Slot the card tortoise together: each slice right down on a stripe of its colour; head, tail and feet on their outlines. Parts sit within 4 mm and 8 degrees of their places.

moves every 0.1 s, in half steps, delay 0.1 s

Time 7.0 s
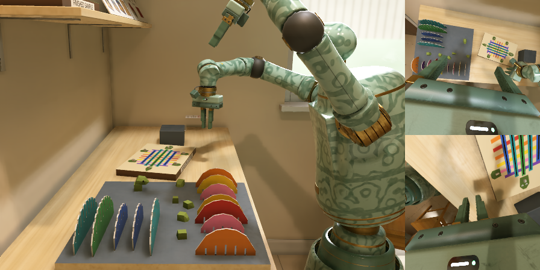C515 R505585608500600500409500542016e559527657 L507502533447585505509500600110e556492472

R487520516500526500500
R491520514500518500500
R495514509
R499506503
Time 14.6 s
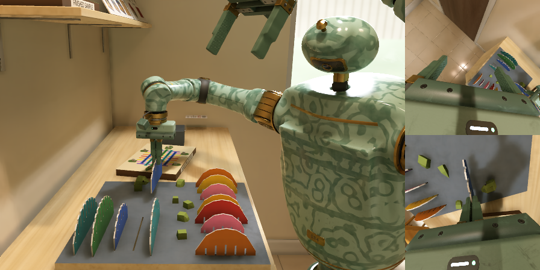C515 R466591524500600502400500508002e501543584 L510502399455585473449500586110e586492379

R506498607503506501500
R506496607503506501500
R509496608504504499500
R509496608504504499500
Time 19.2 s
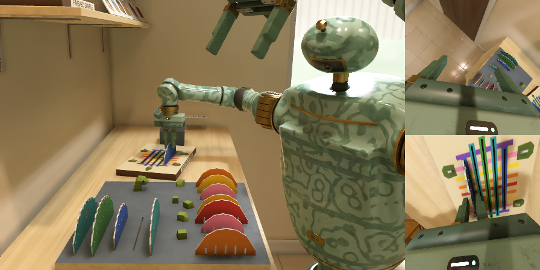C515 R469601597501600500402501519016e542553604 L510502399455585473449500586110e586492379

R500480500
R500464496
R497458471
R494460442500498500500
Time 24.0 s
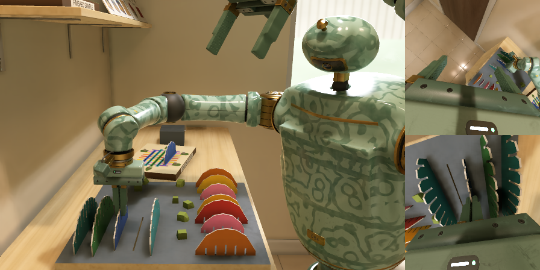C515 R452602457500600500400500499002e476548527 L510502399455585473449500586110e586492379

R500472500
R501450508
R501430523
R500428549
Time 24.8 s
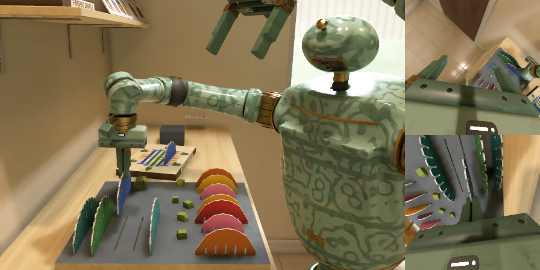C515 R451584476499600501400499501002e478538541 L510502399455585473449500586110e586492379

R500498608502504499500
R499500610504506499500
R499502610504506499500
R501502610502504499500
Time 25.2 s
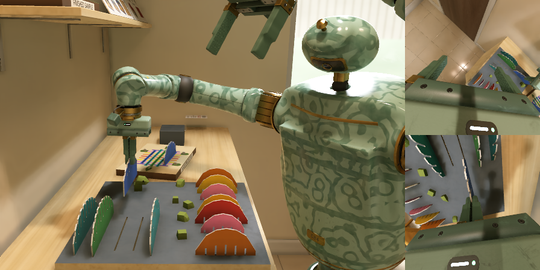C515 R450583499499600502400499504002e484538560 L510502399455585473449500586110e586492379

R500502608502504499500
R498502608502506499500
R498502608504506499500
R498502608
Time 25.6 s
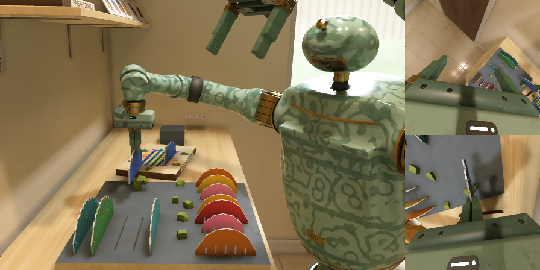C515 R450584523500600502400500508002e494541576 L510502399455585473449500586110e586492379

R499502610502504499500
R499502610502506499500
R498500608
R498500608504504500500
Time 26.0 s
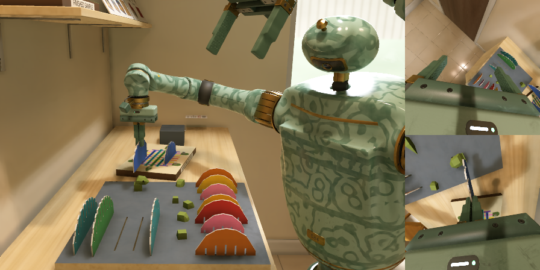C515 R449584547501600503401500511002e504545588 L510502399455585473449500586110e586492379

R498502608504506500500
R497502611502506499500
R497500611502506499500e530516516
R499502610
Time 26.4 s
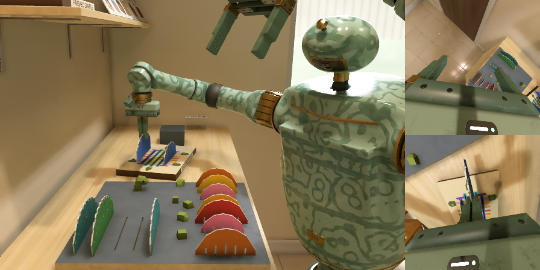C515 R449584570501600504401500515002e513549594 L510502399455585473449500586110e586492379

R498502608504504500500
R497506607504506500500
R499516600e513494506
R498528576503502501500e510496503
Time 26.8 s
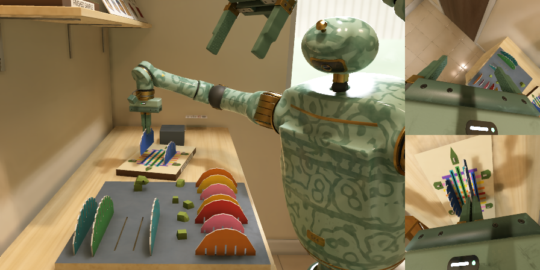C515 R448585593501600505402501518002e517551596 L510502399455585473449500586110e586492379

R498534544e507498501
R499528518
R500512504
R501502502
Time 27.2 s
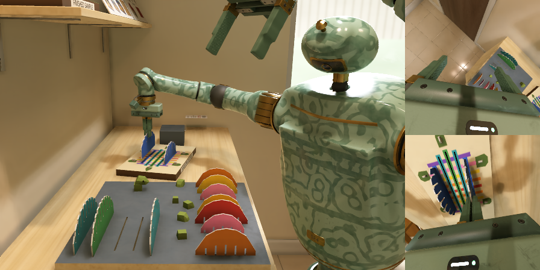C515 R448592601501600506402500519002e519550597 L510502399455585473449500586110e586492379

hold
hold
R502510499499502498500
R503520501
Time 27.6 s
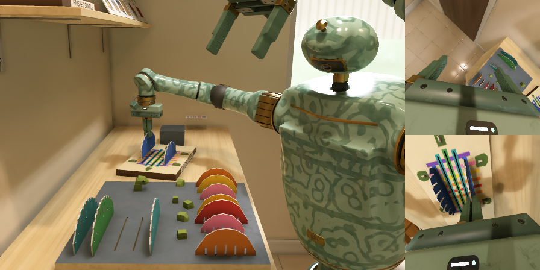C515 R448592601501600506402500519002e519550597 L510502399455585473449500586110e586492379

R503518501501500497500
R504510499
R499504498
hold
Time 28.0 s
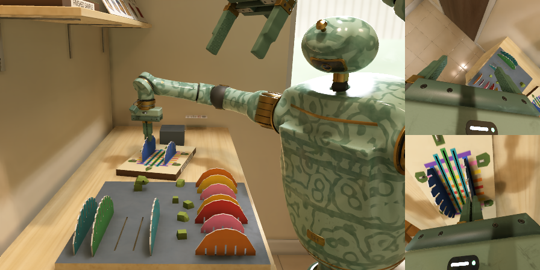C515 R448596601503600506402501520002e519551597 L510502399455585473449500586110e586492379

R500502500
R502504499
hold
hold
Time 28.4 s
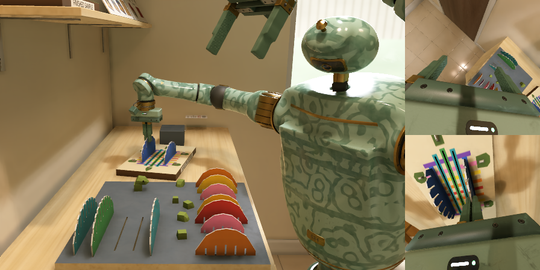C515 R448597601503600507402502519002e519551597 L510502399455585473449500586110e586492379

hold
hold
R501500497498500501500
R501502497496500501500
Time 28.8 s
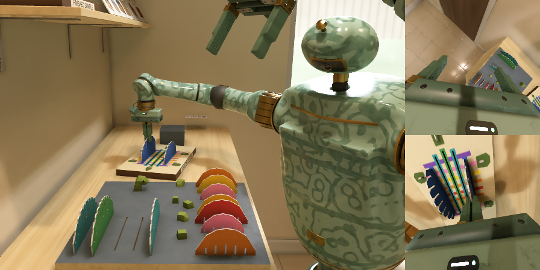C515 R448597601503600506402501519002e519551597 L510502399455585473449500586110e586492379

R501506502494500502500
R501508504492500501500
R501510504494500500500
R501512502
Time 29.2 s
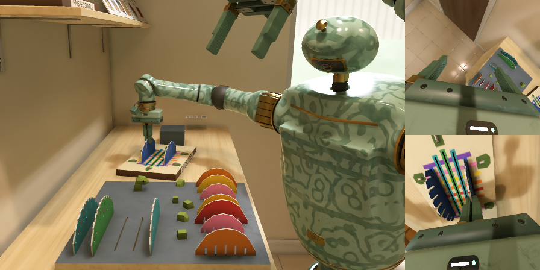C515 R448598602502600502402501519002e520551598 L510502399455585473449500586110e586492379

R503510501498500501500
R503508501
hold
hold
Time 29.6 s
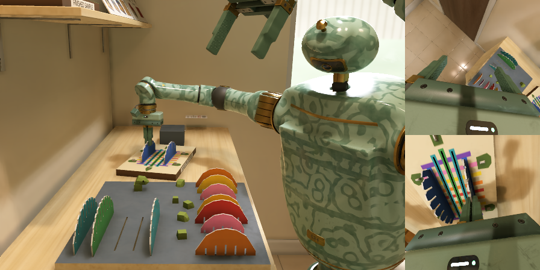C515 R448600602501600500402501519002e520552598 L510502399455585473449500586110e586492379

hold
R500500500500500500514
hold
hold
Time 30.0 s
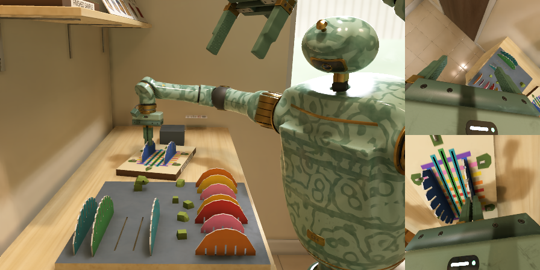C515 R448600602501600500402501519016e520552598 L510502399455585473449500586110e586492379

hold
R502490499
R503472501
R504458483
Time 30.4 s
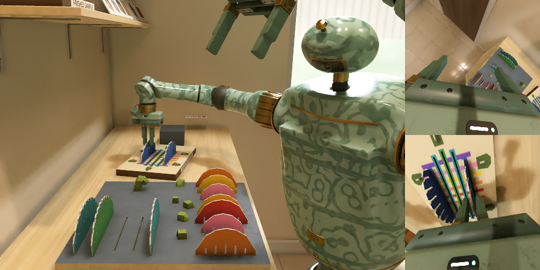C515 R448599602501600501402501519016e520551598 L510502399455585473449500586110e586492379

R508456451
R514466421500498500500
R517484403500496500500e501506502
R520496393500494500500e496506500
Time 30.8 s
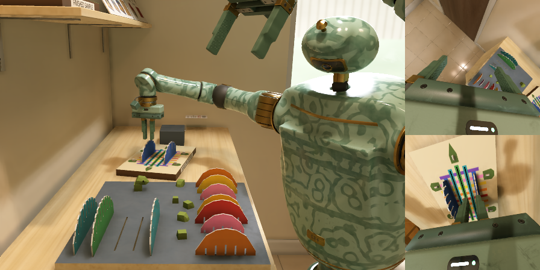C515 R450591589501600501402501518016e521550598 L510502399455585473449500586110e586492379

R518498389499494498500e490502496
R520498389499496498500e482498492
R519498387497496499500e476496488
R519498387497496499500e469494482
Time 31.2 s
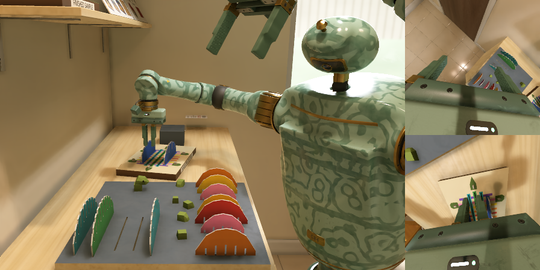C515 R454591566501600502401501515016e519551597 L510502399455585473449500586110e586492379

R519498387498494501500
R520498389498494501500
R520498389497496499500
R518498389497496499500
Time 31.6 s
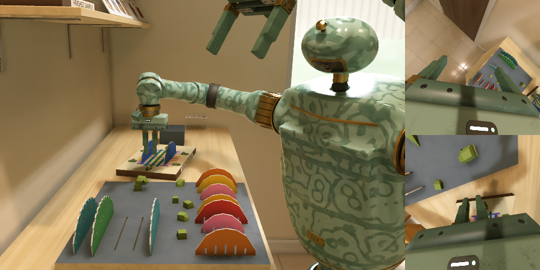C515 R458591542500600501401500511016e511549593 L510502399455585472449500586110e586492379

R517498387498496501500e443480454
R519498387500494500500e440472447
R520498389e440476436
R518498389498496501500
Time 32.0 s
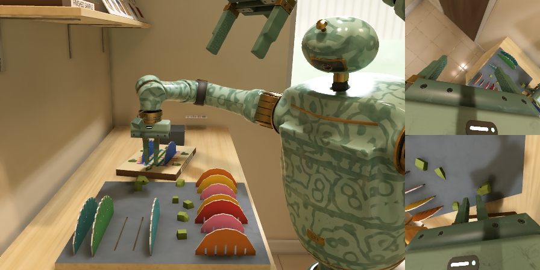C515 R462591517500600502400500507016e499544582 L510502399455585472449500586110e586492379

R517498387497494499500
R518498389497494499500
R519498387498496501500
R519498387498496501500
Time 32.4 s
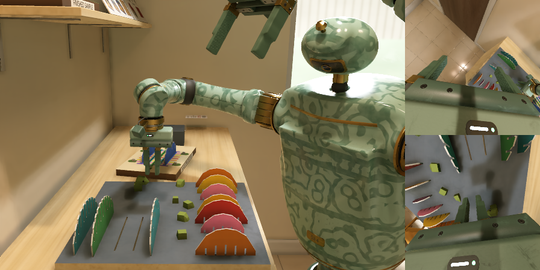C515 R466590493501600501400501503016e486541566 L510501399455585472449500586110e586492379

R517498387498496501500
R519498391498496501500
R518498396498496501500
R514500410498496501500
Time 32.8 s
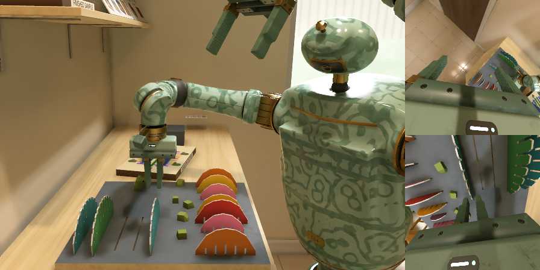C515 R471590470500600501400500500016e478539545 L510502399455585472449500586110e586492379

R511504435
R506506461
hold
hold
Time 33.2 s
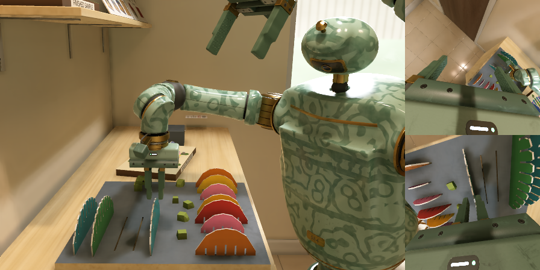C515 R473591457500600501400500499016e476539531 L510502399455585473449500586110e586492379

hold
hold
R502512499
R503528501500498500500
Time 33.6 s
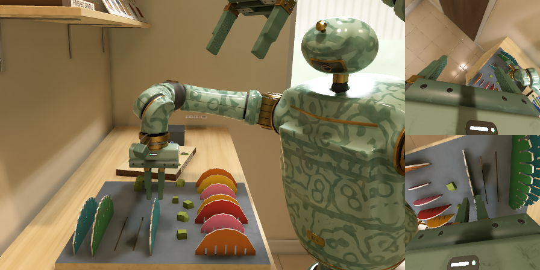C515 R473592457500600500400500499016e476539530 L510502399455585473449500586110e586492379

R501534502
R501530502
R503518501
hold
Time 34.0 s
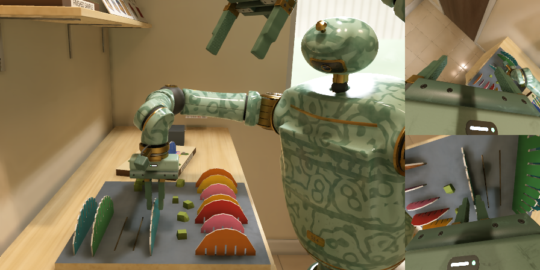C515 R473598458500600501400500498016e476543531 L510502399455585473449500586110e586492379

hold
R500498500
R500498500500500500484
hold
hold
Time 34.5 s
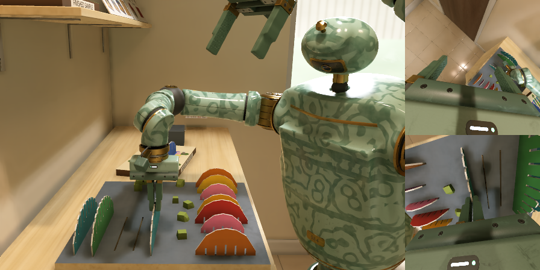C515 R473599457500600500400500498002e476543531 L510502399455585473449500586110e586492379

hold
R500496500
R501482502
R502466506
R500458532
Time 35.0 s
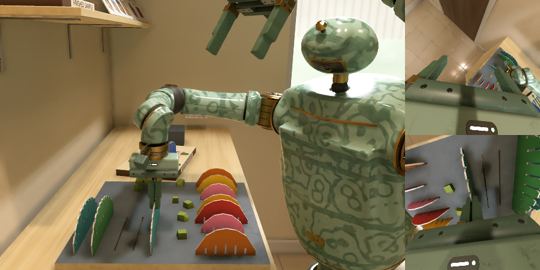C515 R473596458500600500400500498002e476543531 L510502399455585473449500586110e586492379

R499458563500502500500
R496468586500504500500
R495478599502504499500
R495482605502506499500
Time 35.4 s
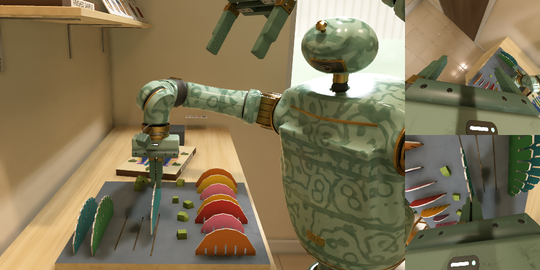C515 R472588472500600500400500500002e478539542 L510502399455585473449500586110e586492379

R496484607502506499500
R497484607504504499500
R497484607504504499500
R495484605502504499500
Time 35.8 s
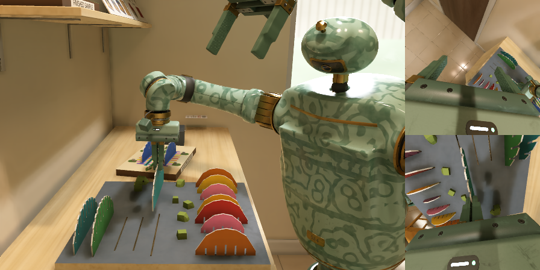C515 R470585495500600501400500503002e485539563 L510502399455585473449500586110e586492379

R495484605502504499500
R496484607504506499500
R495486605504506499500
R495484605502504499500
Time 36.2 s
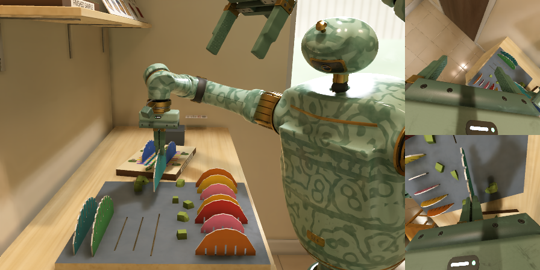C515 R469581518501600502400501507002e497542580 L510502399455585473449500586110e586492379

R495484605502504499500
R494484608503506501500
R493484606504506500500
R495484605504504499500
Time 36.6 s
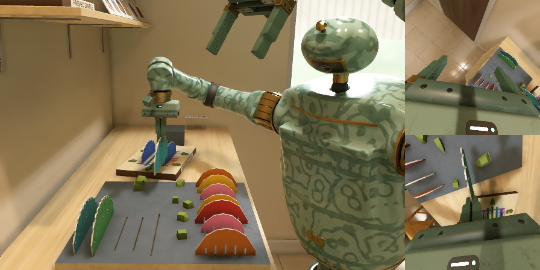C515 R467578541500600502401500511002e510548592 L510502399455585473449500586110e586492379

R494484608504504499500
R494484608504506500500e549494526 Le499500498
R494484608e550480523
R495488610503504501500e547476520
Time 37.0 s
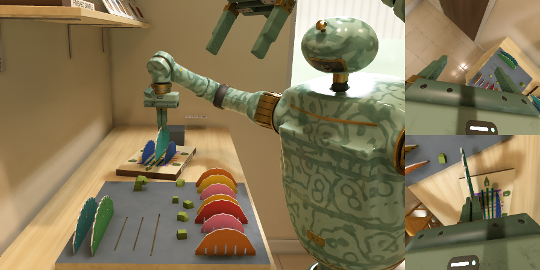C515 R466575564501600503401501514002e520550598 L510502399455585473449500586110e586492379

R494494608502506499500e545474516
R493508606504506499500e542474513
R493524600504504500500e534478510
R495544584e532490509
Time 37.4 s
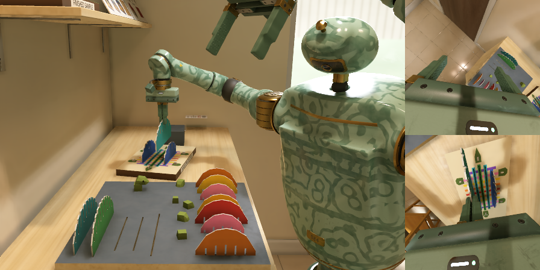C515 R464575587502600504402502518002e529545601 L510502399455585473449500586110e586492379

R497562562503502501500e517508506
R497560536
R499544513
R501522504
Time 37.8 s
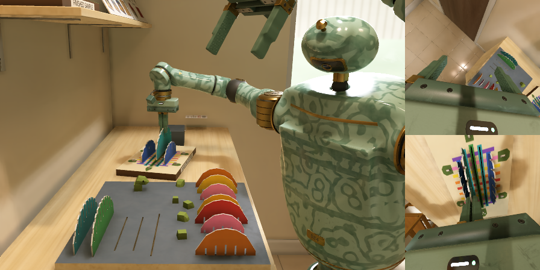C515 R463587598502600505402501519002e534545603 L510502399455585473449500586110e586492379

hold
R500500500
hold
R502500499
R504508500498502501500
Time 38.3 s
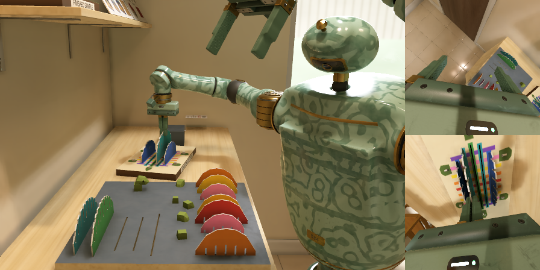C515 R463589598502600506402501519002e534546603 L510502399455585473449500586110e586492379

R504516500
R504516500
R504510500
R500504500
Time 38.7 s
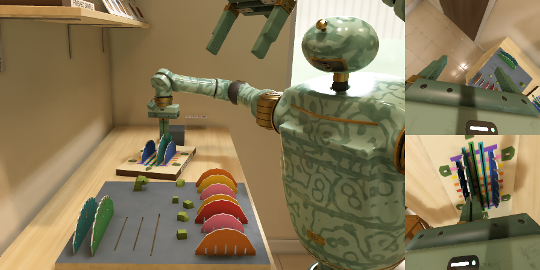C515 R464592598502600505402501519002e536547603 L510502399455585473449500586110e586492379

hold
R498502501
R500504500
R501502497
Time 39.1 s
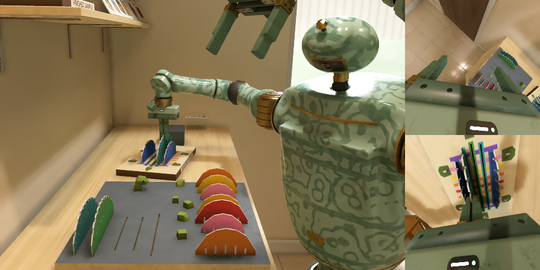C515 R464593598502600505402501519002e535547603 L510502399455585473449500586110e586492379

hold
hold
hold
R502500499498500501500
R502502499
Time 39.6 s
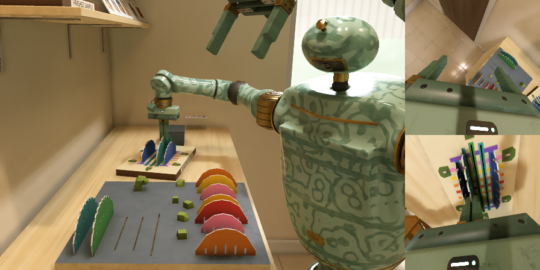C515 R464593598502600505402501519002e535547603 L510502399455585473449500586110e586492379

R500506500494500500500
R501508502492500501500
R501510502
R503512501
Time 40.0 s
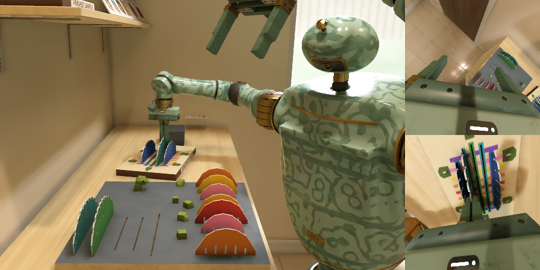C515 R464595598501600501402501520002e536548603 L510502399455585473449500586110e586492379

R502512499
R500510500498500501500
hold
hold
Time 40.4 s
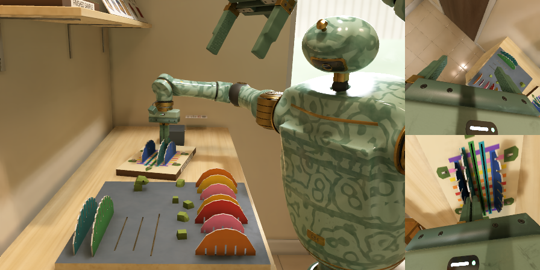C515 R464597598501600500402501519002e537549604 L510501399455585473449500586110e586492379

hold
R500502500500500500514
hold
hold
hold
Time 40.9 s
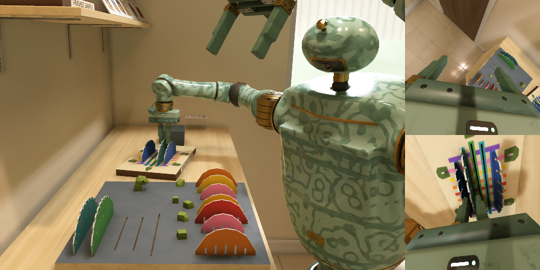C515 R464598598501600500402501519016e537549603 L510502399455585473449500586110e586492379

R502488499
R503472501e500498500
R498460484e490496497
R488456453500498500500
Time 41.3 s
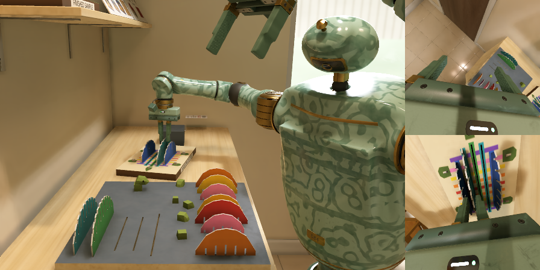C515 R464594598500600500402500520016e537549603 L510502399455585472449500586110e586492379

R481468426
R477486406500496500500
R477496395500494500500
R474500392
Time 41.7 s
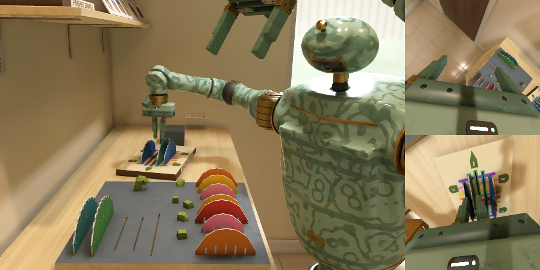C515 R460588581501600501401500517016e530547602 L510502399455585472449500586110e586492379

R474500392498496501500
R474500392498494501500
R475498394
R474498392498496501500
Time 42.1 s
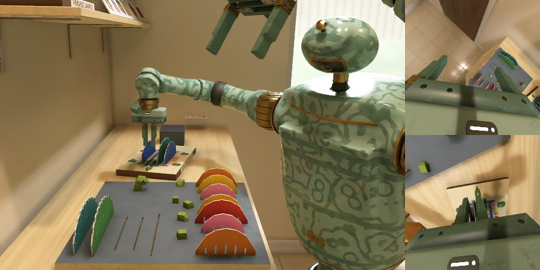C515 R454589557501600501401500513016e517547596 L510502399455585472449500586110e586492379

R474500392498494501500
R475500394500494500500e432496448
R475498394500494500500
R473496395498496501500
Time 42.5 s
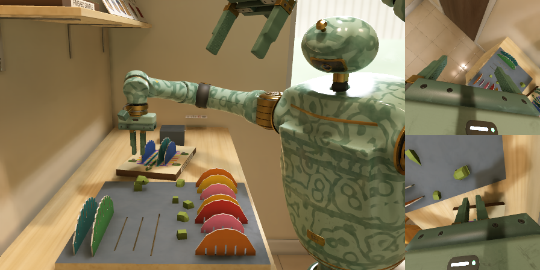C515 R449589533501600501400501510016e502548585 L510501399455585472449500586110e586492379

R475500394498496501500
R474500392498496501500
R474500392498494501500
R475500394
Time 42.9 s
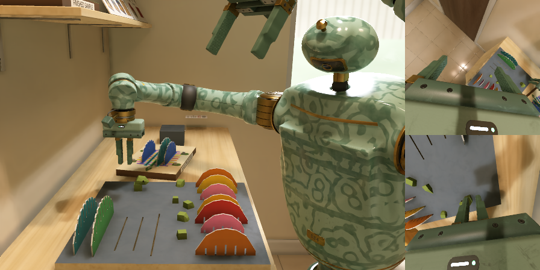C515 R443589509501600500400501506016e488547569 L510502399455585472449500586110e586492379

R475500394501496502500
R474498392499494503500
R474498392498494501500
R473500395498496501500
